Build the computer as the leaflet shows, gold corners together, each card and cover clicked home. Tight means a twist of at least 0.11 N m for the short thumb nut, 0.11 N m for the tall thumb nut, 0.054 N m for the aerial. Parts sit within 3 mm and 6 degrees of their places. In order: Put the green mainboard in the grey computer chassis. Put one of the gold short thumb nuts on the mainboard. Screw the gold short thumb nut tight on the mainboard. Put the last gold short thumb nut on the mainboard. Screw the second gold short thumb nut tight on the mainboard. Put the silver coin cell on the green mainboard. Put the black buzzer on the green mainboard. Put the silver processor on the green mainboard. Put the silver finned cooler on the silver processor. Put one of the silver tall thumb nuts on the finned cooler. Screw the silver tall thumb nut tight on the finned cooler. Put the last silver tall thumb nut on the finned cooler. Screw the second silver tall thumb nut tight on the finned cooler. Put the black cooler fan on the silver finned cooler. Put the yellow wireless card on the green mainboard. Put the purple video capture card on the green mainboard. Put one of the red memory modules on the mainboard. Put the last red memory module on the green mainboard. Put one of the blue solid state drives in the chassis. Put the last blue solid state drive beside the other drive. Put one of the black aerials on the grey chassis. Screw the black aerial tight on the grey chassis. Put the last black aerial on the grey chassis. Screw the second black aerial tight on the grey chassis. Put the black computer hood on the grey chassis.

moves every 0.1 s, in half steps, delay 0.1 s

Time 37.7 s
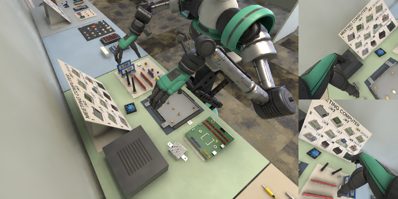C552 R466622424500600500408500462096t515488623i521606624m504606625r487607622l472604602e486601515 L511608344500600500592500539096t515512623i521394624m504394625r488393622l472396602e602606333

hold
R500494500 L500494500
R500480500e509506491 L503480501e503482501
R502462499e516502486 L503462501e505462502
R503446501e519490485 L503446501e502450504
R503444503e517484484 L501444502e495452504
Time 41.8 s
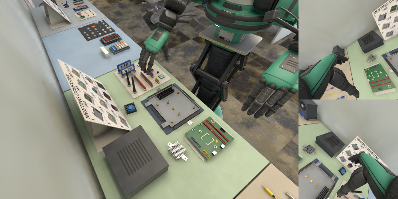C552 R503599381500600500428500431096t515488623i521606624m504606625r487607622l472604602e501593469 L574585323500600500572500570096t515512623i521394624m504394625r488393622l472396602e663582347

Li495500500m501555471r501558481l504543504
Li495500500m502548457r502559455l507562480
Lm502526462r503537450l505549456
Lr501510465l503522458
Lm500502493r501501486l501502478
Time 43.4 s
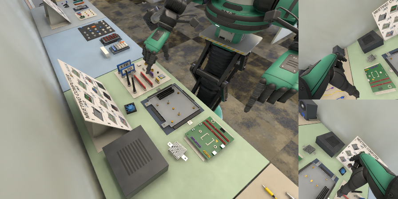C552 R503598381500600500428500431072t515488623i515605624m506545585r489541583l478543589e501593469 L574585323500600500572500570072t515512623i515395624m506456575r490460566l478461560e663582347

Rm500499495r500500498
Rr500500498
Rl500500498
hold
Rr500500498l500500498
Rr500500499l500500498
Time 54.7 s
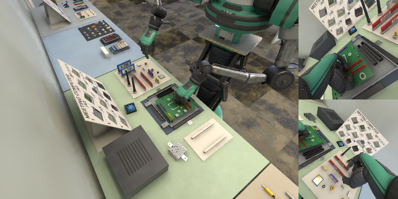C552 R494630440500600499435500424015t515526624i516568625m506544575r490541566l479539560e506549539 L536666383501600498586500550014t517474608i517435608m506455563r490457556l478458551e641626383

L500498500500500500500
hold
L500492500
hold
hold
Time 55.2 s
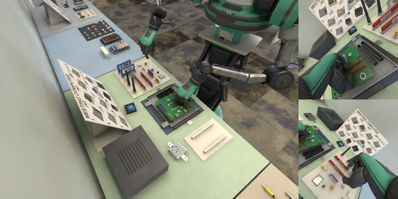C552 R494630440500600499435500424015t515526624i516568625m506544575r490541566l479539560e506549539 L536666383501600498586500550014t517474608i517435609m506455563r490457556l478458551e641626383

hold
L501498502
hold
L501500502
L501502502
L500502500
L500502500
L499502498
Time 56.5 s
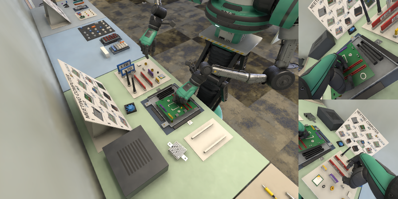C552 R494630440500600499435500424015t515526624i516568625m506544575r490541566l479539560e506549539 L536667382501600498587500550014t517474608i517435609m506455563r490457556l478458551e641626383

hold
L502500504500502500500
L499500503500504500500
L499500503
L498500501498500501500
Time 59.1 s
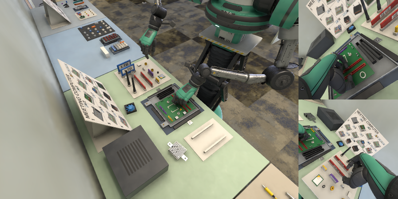C552 R494630440500600499435500424015t515526624i516568625m506544575r490541566l479539560e506549539 L536670383501600498586500550013t519473608i519434609m506455563r490457556l478458551e641626384

Lt500499499i500502499
Lt500501500i500499500
Lt500502500i500498500
Lt500503500i500498500
Lt500503500i500497500
Lt499507500i499492499m500501504r500501502l500501501
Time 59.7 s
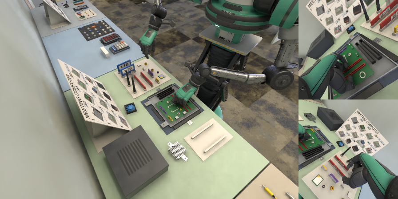C552 R494630440500600499435500424015t515526624i516568625m506544575r490541566l479539560e506549539 L536670383501600498587500550016t518475608i518432609m506455563r490457556l478458551e641626384

Lm500500506r500502506l501502505
Lt499503499m500500506r500501504l500501503
Lt499500499i499500499m500500506r500502506l501501505
Lm500501505r500501505l501501504
Lm500501504
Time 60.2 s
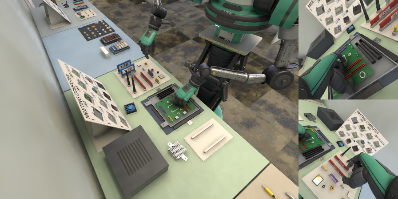C552 R494630440500600499435500424015t515526624i516568625m506544575r490541566l479539560e506549539 L536670383501600498587500550026t517481607i517424608m506456570r490459561l478460555e641626384

Lm500500502r500500502l500500502
Lr500500501l500500501
hold
R498506505 L500488500
R494516520 L500468500
R487530539 L506446493
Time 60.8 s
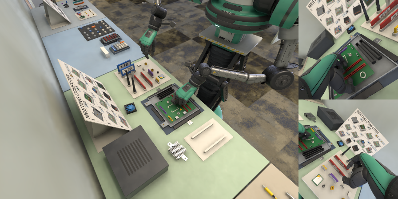C552 R493631441500600499435500424015t515526624i516568625m506544575r490541566l479539560e506549539 L536669383501600498587500550024t517480607i516426608m506456574r490460566l479461559e641626384

R481546555 L514430483
R477556565500502500500 L529428467500496500500
R477560570 L544436447500494500500
R475560571499502503500 L557446432502492499500
R479558569 L561450426502492499500
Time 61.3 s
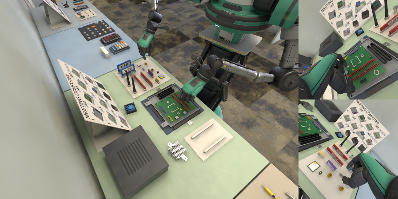C552 R488644457500600499434499425015t515526624i516568625m506544575r490541566l479539560e509540539 L543652374501600498585500552024t517480607i516426608m506456574r490460566l479461559e645624379

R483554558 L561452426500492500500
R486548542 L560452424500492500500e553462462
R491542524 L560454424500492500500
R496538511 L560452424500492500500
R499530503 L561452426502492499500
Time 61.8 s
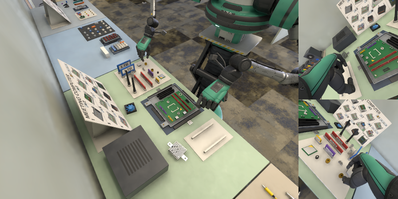C552 R484657468499600499434498425015t515526624i516568625m506544575r490541566l479539560e511545542 L559639355500600499581501559024t517480607i516426608m506456574r490460566l479461559e659615370

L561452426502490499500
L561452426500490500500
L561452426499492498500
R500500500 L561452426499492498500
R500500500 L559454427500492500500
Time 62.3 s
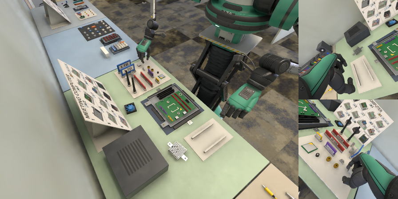C552 R484660468499600499434498425015t515526624i516568625m506544575r490541566l479539560e510548543 L575626336500600500576500565024t517480607i516426608m506456574r490460566l479461559e673604365

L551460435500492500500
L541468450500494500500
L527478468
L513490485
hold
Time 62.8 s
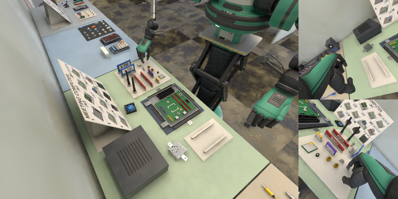C552 R484660468499600499434498425015t515526624i516568625m506544575r490541566l479539560e510548543 L585618323500600500573500568024t517480607i516426608m506456574r490460566l479461559e679598365

hold
hold
R507492486
R515486471
R523482459
R522486457500502500500
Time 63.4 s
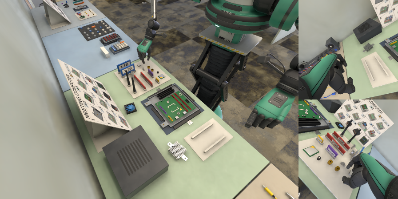C552 R486658465499600499434498425015t515526624i516568625m506544575r490541566l479539560e510549542 L585618322500600500573500568024t517480607i516426608m506456574r490460566l479461559e679598365

R516500468
R509516485
R503516497
hold
hold
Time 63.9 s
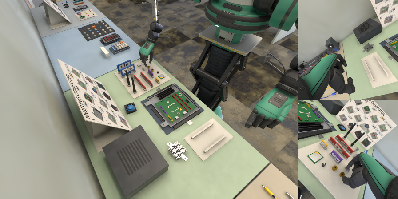C552 R489659459499600499433498426015t515526624i516568625m506544575r490541566l479539560e508555542 L585618322500600500573500568024t517480607i516426608m506456574r490460566l479461559e679598365

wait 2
R500516500502500499500
R500532500
R503538501
R501532502
R500518500
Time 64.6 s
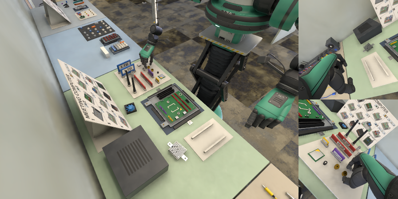C552 R489665459499600500433499426015t515526624i516568625m506544575r490541566l479539560e508560541 L585618322500600500573500568024t517480607i516426608m506456574r490460566l479461559e679598365

hold
hold
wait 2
Rt499502500i499497500
Rt500505500i500495500
Rt500505500i500495500
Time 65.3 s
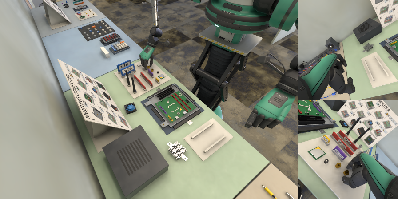C552 R489667459499600500433499426014t515527624i515567626m506544575r490541566l479539560e508562541 L585618322500600500573500568024t517480607i516426608m506456574r490460566l479461559e679598365

Rt500505500i500494500
Rt499504500i500494500
Rt500504500i501494500
Rt500502499i500497499
Rt501507498i501494498m500499498r500500498l500500499
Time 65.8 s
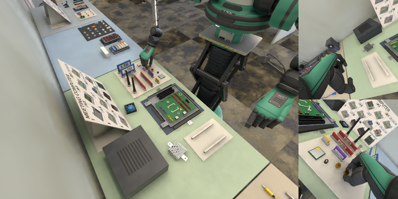C552 R489667459499600500433499426006t515531625i516560626m506544575r490541566l479539560e508562541 L585618322500600500573500568024t517480607i516426608m506456574r490460566l479461559e679598365

Rt501511496i501490496m500500497r500500497l500500497
hold
Rt501511497i502490497m500500497r500500497l501500497
Rm500500497r500500497l501501497
Rm500500497
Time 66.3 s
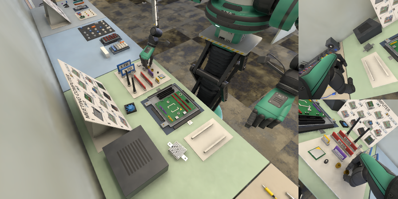C552 R489667459499600500433499426004t515533624i516559626m506544571r490541562l479539556e508562541 L585618322500600500573500568024t517480607i516426608m506456574r490460566l479461559e679598365

Rm500500497r500500497l500500498
Rm500500497l500500498
R500496500m500500497r500501497l500500498
R500476500
R500450496501498502500m500500497r499501498l500501499
R503434479
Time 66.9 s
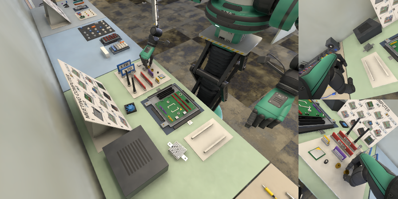C552 R489665459499600500433499426004t515533624i516560626m506544566r491541558l479540552e508561541 L585618322500600500573500568024t517480607i516426608m506456574r490460566l479461559e679598365

R510432454500496500500
R513452423500492500500t502510497m500501498r500501499l500501499
R519478401500490500500
R520494390499488498500
R521498387499488498500
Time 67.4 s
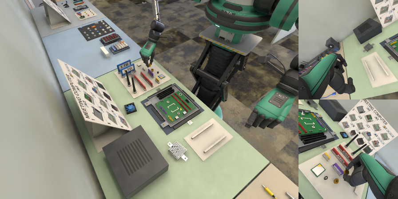C552 R492652444499600500437499422004t516533624i516560626m506545563r490542556l478541551e507565540 L586618322500600500573500568024t517480607i516426608m506456574r490460566l479461559e679598365

R521498387498488501500
R522498389498490501500
R522500389498490501500
R522500389498488501500
R521498387498488501500
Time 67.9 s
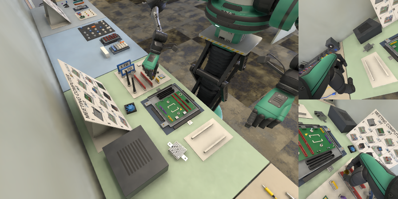C552 R497652415500600499445500416004t516533624i516560626m506545562r490542556l478541551e506596521 L585618322500600500573500568024t517480607i516426608m506456574r490460566l479461559e679598365

R522500389500490500500
R521500392498490501500
R520502399498490501500
R517514422498492501500
R510526449498494501500
